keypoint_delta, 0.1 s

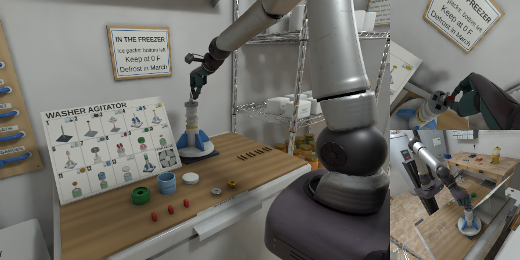R -3 156 913, -12 97 20, -45 -24 86, 1, tips 15 37 124, 16 60 125, 7 45 63, -10 42 56, -22 42 51. Base. Camera 432, -1 33 95, 100 4 0

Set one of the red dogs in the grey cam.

R500501499498498505502500497t502517493i502483494m500500500r500500500l500500500
